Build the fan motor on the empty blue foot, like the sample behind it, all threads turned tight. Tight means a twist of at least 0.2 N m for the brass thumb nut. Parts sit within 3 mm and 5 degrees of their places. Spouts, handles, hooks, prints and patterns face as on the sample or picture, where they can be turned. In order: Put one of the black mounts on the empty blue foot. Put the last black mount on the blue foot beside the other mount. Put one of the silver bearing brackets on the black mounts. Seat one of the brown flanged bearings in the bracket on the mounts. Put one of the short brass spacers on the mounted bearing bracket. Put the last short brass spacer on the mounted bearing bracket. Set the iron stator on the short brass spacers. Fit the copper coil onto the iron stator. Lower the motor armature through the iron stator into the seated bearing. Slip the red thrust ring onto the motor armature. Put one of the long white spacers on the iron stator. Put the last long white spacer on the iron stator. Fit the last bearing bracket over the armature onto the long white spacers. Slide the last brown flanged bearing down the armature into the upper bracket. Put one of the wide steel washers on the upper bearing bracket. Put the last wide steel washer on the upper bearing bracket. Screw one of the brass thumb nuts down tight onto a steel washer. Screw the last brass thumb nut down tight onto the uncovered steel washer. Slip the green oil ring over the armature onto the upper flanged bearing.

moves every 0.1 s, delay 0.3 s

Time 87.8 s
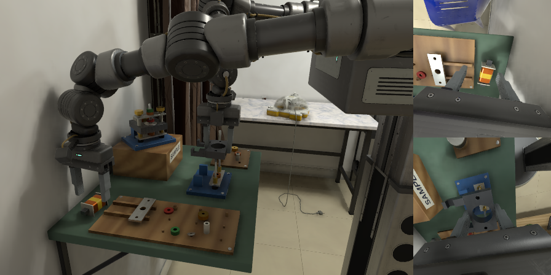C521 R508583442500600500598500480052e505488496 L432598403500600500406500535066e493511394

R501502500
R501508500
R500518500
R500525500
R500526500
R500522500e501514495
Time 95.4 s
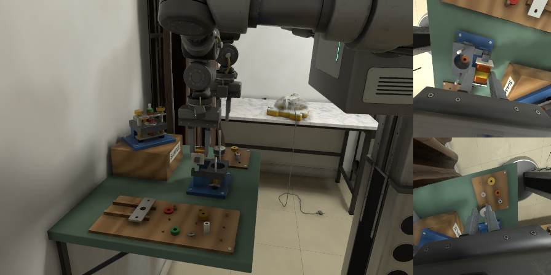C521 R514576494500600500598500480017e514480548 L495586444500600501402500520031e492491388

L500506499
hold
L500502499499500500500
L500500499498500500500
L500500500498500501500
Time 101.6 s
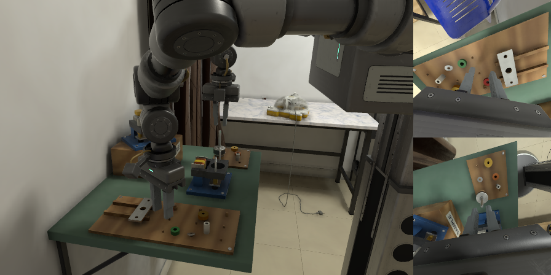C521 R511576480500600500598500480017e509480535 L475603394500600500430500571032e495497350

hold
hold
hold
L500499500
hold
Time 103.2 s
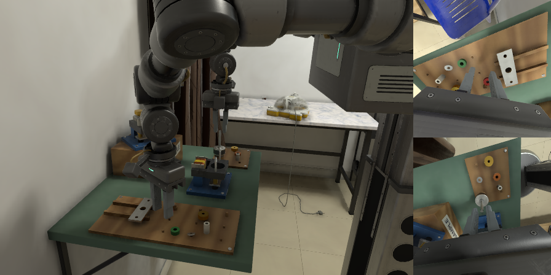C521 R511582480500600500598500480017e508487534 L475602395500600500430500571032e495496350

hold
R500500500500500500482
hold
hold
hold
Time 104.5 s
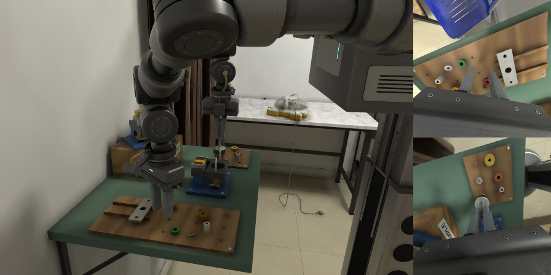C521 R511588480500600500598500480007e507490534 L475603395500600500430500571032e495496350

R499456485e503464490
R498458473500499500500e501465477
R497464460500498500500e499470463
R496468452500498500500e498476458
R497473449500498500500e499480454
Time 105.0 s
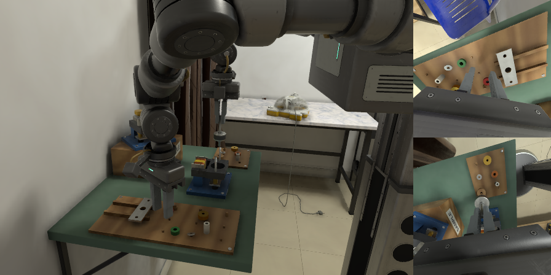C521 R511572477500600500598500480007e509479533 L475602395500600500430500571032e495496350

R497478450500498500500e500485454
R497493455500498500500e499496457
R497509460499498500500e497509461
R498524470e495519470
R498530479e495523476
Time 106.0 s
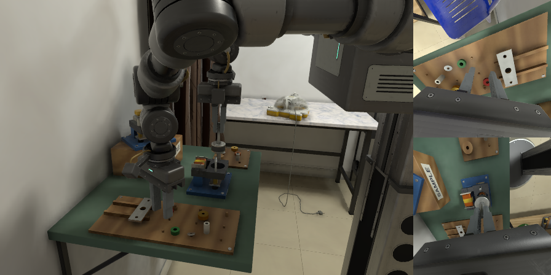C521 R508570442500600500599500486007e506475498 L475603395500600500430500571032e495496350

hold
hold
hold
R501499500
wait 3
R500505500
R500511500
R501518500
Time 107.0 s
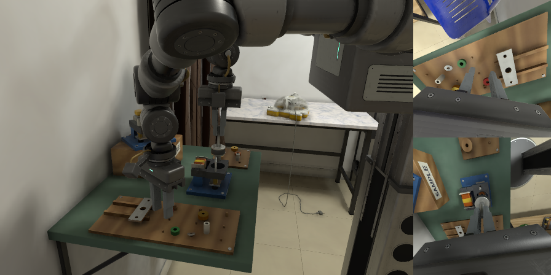C521 R508571442500600500599500486007e506477497 L475603395500600500430500571032e495496350

R501521500
R501518500
R500513501
R500508500
R500507501
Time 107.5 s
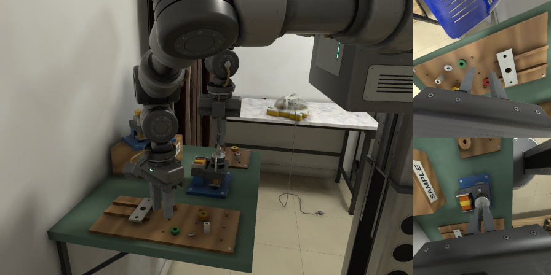C521 R508579441500600500599500486007e505482496 L475603395500600500430500571032e495496350

R501504500
hold
hold
R500499500500500499500
hold
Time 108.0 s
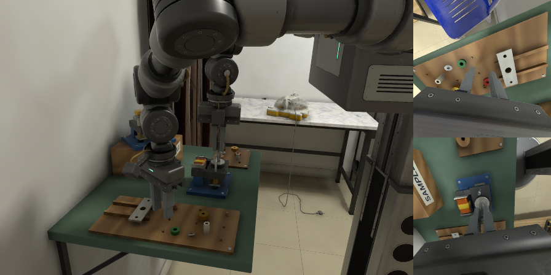C521 R508583442499600500599501486007e505486496 L475603395500600500430500571032e495496350

hold
R501499500
hold
hold
hold
R502499500
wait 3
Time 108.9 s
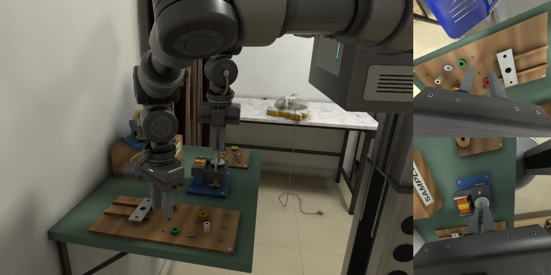C521 R508583442500600500599500486007e505486496 L475603395500600500430500571032e495496350

R501502500
R501506500
R501508500
R501506500
R501504500
hold
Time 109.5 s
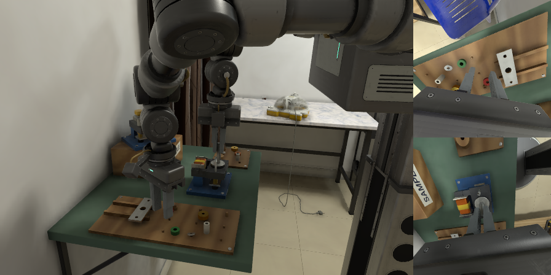C521 R508584441500600500599500486007e505487495 L475603395500600500430500571032e495496350

hold
hold
R501500500500500500510
R501500500500500500507
hold
hold
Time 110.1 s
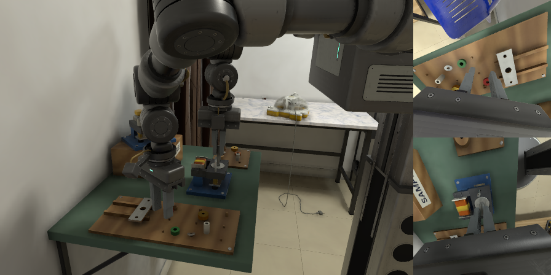C521 R508586442500600500599500486007e505488495 L475603395500600500430500571032e495496350

hold
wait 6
R499500500
hold
hold
hold
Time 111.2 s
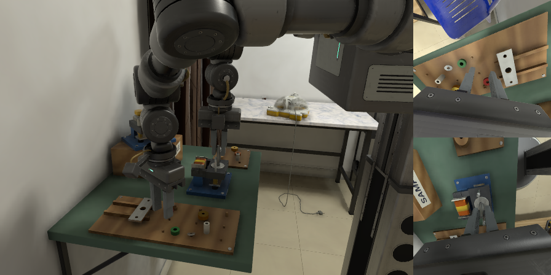C521 R508586441500600500599500486014e505488495 L475603395500600500430500571032e495496350

R501493501
R501486501
R501480504e502481504
R504481509500500500508
R509491522
R514504534
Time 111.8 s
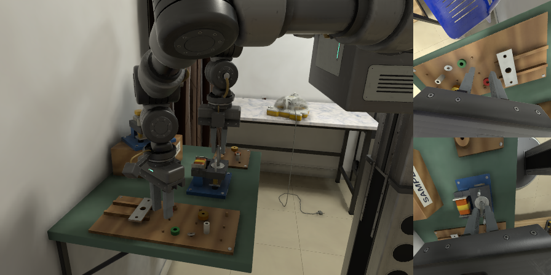C521 R508583442500600500599500486014e505487496 L475603395500600500430500571032e495496350

R518515545
R520520550
R522522552
R523523551e502517543 L501500501
R522522550e505518541 L501499505
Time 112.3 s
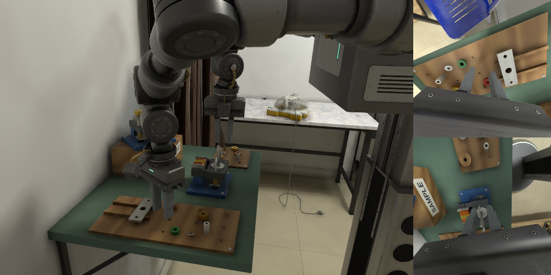C521 R513581453500600500599500486022e504484507 L475603395500600500430500571032e495496350

R521522550e507519543 L502498510
R519520546e508518540 L504499519500501500500
R516517539 L505500524
R512512527 L505502522500501500500
R507507517 L503501514500501500500
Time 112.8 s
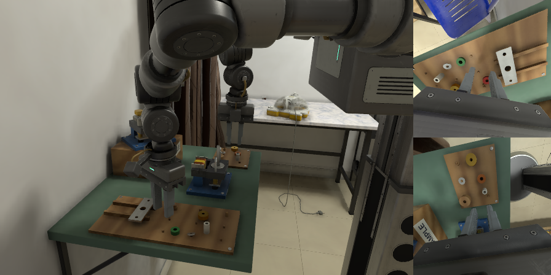C521 R524592478500600500599500486022e506493528 L475602396500600500430500571032e495497351

R503503507 L502500506
L501500501
hold
hold
hold
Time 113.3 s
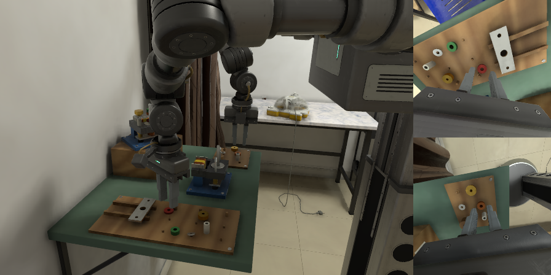C521 R529598491500600500599500486022e509498540 L477603405500600500431500572032e493497358

hold
hold
hold
L500507500
L500513500
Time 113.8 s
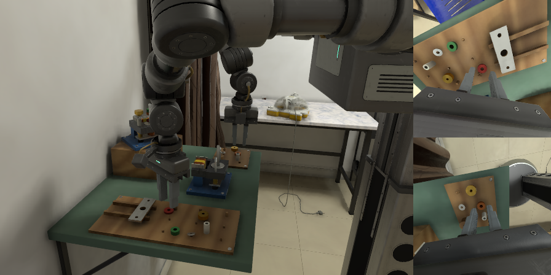C521 R529598491500600500599500486022e509498540 L477603405500600500431500572032e493497358

L500516500
L500513500
L500508500
L500503500
hold
L500500500500500500482
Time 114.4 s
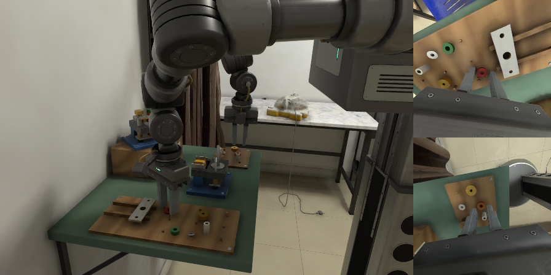C521 R529598491500600500599500486022e509498540 L477608405500600500431500572032e493501359

hold
hold
hold
hold
hold
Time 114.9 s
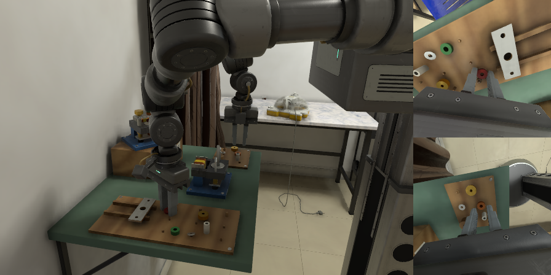C521 R529598491500600500599500486022e509498540 L477609405500600500431500572022e493502359

L501494500500500500490
L501487501
L504474505
L509466511
L517463520e499474509
L524466529e497475518
L529469534
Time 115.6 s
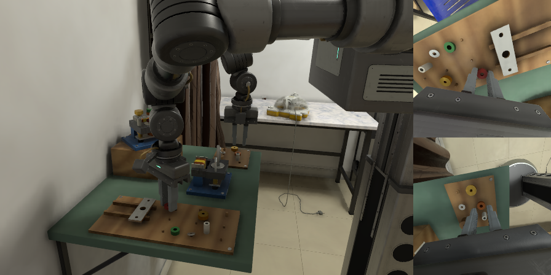C521 R529598491500600500599500486022e509498540 L478604405500600500431500572022e493499358

L530470536
L532474536
L531472537
L531472536
L530473535e503480534
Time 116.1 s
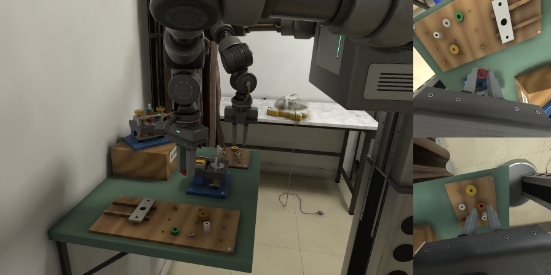C521 R529598491500600500599500486022e509498540 L489587419500600500431500572022e492488366

L527476531e505480533
L522480526
L515485518
L509491511
L505496505
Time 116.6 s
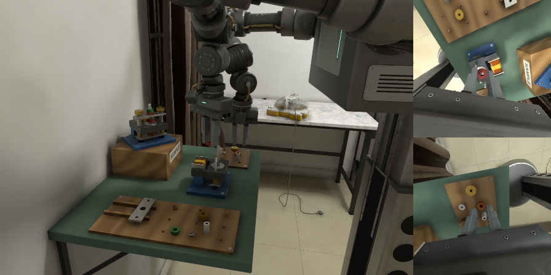C521 R529598491500600500599500486022e509498540 L504574436500600500431500572022e493479382

hold
L500500500500501500500
hold
hold
hold
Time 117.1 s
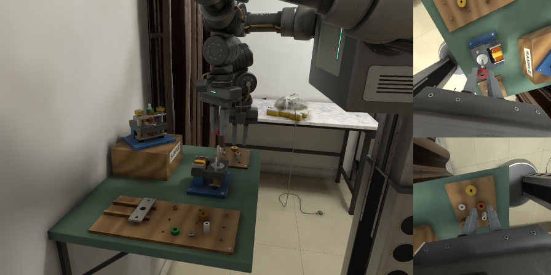C521 R529598491500600500599500486022e509498540 L508570441500600500431500572022e494475388

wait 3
L500505500
L500511501
L501517501
L500518501
L500516500
L500512500
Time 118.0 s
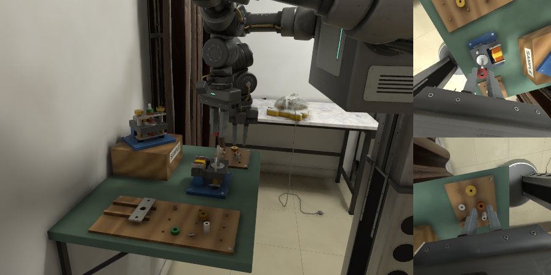C521 R529598491500600500599500486022e509498540 L508571441500600500432500573022e494477388

L500509499
L500507500
L500504500
hold
hold
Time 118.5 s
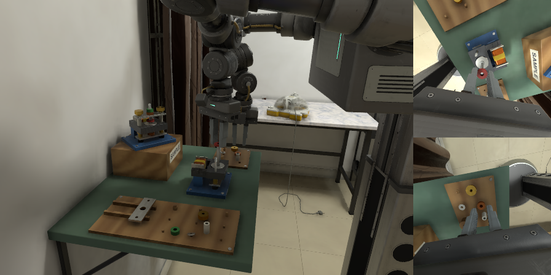C521 R529598491500600500599500486022e509498540 L508579442500600500432500573022e493483390

L500507500
L500516500
L500526500
L500530499
L500526500
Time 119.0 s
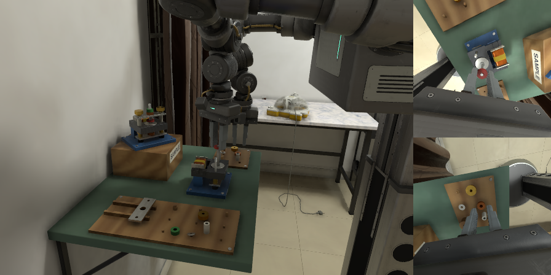C521 R529598491500600500599500486022e509498540 L508582442500600500432500573022e492484390

L501517500
L501508500
hold
hold
hold
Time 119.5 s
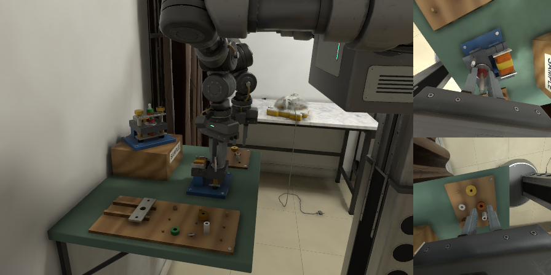C521 R529598491500600500599500486022e509498540 L508593442500600500432500573022e492494391

L500503500500500500510
L501503500500500500508
hold
hold
L500499500
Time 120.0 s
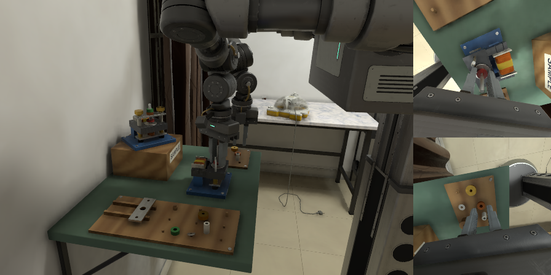C521 R529598491500600500599500486022e509498540 L508593442500600500432500573031e492494391

hold
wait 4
L500493500e500491500
L500485500
L500473500
L500467498
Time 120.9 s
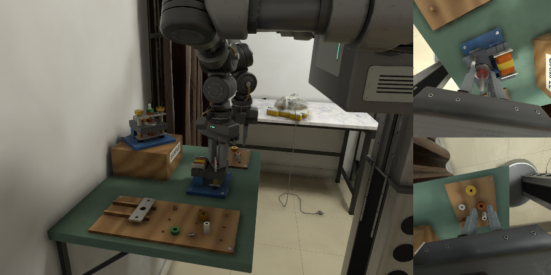C521 R529598491500600500599500486022e509498540 L508594442500600500432500573030e492495391

L499468491
L498479481500500500492
L495494466
L494508455
L493517448e500509452
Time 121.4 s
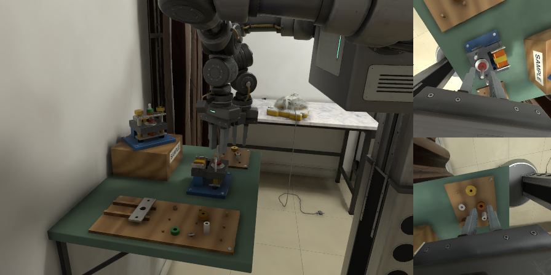C521 R529598491500600500599500486022e509498540 L508581441500600500432500573030e492485389

L493520446
L493521447
L494521447
L494521447
L493520447e514512450
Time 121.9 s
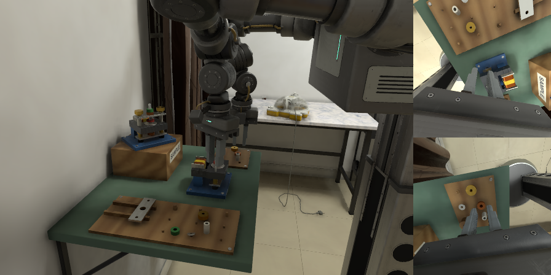C521 R529598491500600500599500486022e509498540 L505585420500600500432500573022e492486368

L493518452
L494516460
L497512473
L498506483
L499502492
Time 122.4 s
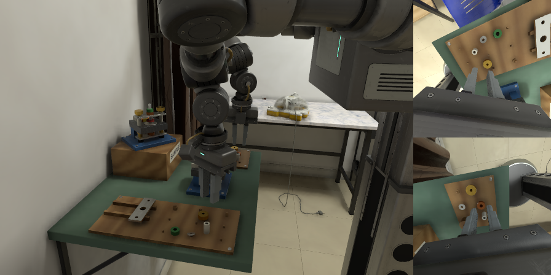C521 R529597491500600500599500486022e509498540 L502594396500600500432500573022e498493342

hold
hold
L500500501
hold
hold
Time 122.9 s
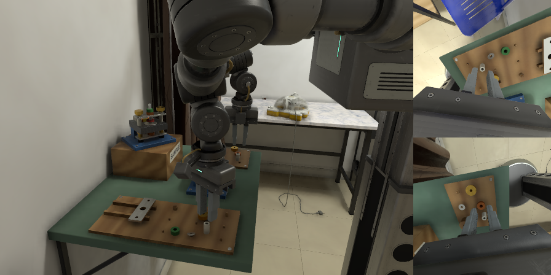C521 R529598491500600500599500486022e509498540 L501598386500600500432500573022e501495334

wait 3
L500504500
L500508500
L500514500
L500517500
L500516500
L500510500
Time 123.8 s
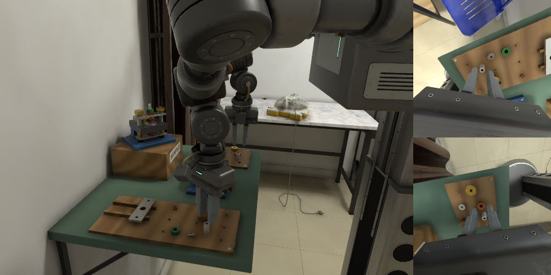C521 R529598491500600500599500486022e509498540 L501600386500600500432500573022e501496335

L500505500
hold
hold
L500500500500500500485
hold
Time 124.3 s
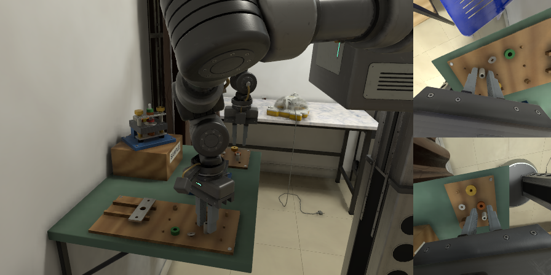C521 R529598491500600500599500486022e509498540 L501606386500600500432500573022e501501335

hold
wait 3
L501493500
L501484502
L501472510
L502464520
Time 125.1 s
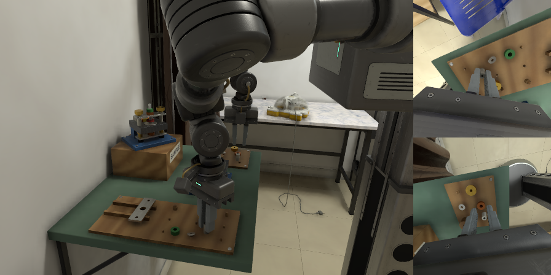C521 R529598491500600500599500486022e509498540 L500606386500600500432500573011e501501335

L504464535500499499500
L506469546
L507474553
L506475555500499500500e487479557
L507476555
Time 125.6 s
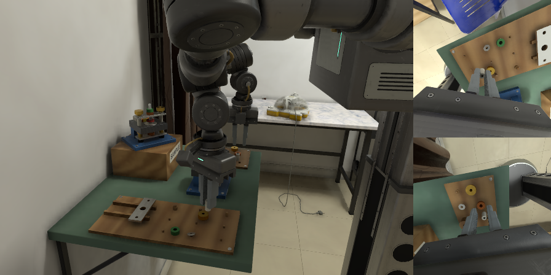C521 R529598491500600500599500486022e509498540 L501593393500600500431499573011e499493340

L507476553500499500500
L507477548500499500500
L505482541
L504487530
L502492519
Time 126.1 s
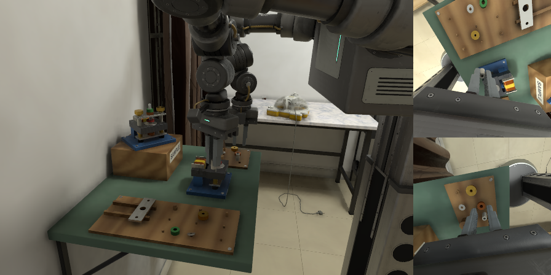C521 R529598491500600500599500486022e509498540 L505580419500600500430500572011e493483367

L501497508
L500499502
hold
hold
hold
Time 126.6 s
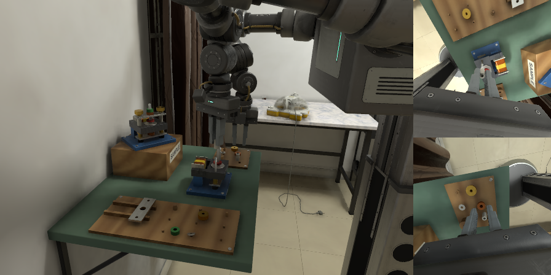C521 R529598491500600500599500486022e509498540 L506574433500600500430500571011e493479380

hold
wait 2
L500506500
L500512500
L500516500
L500514500
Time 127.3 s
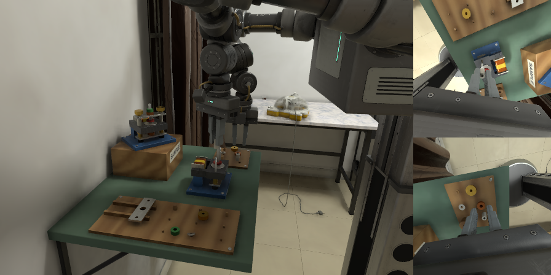C521 R529598491500600500599500486022e509498540 L506574433500600500430500571011e493479379

L501512500
L501509500
L500505500
hold
hold
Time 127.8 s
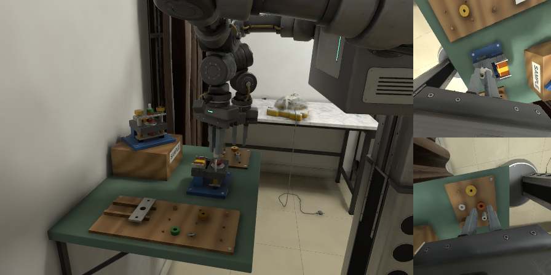C521 R529598491500600500599500486022e509498540 L506581433500600500430500571011e492484380

hold
L500505500
L500511500
L501519500e499512505
L500522500
L500520500
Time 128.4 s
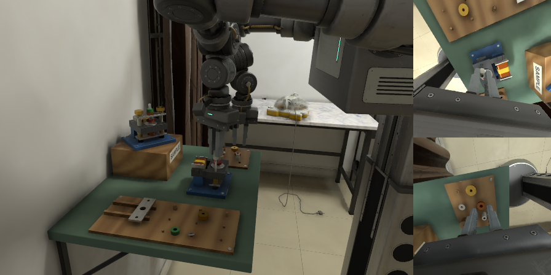C521 R529598491500600500599500486022e509498540 L506583433500600500430500571011e492486381

L500513500
hold
hold
hold
L500500500500500500510
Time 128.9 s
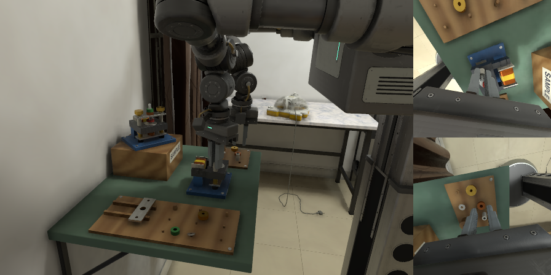C521 R529598491500600500599500486022e509498540 L506591433500600500430500571011e491492382

L500500500500500500508
hold
hold
hold
hold
hold
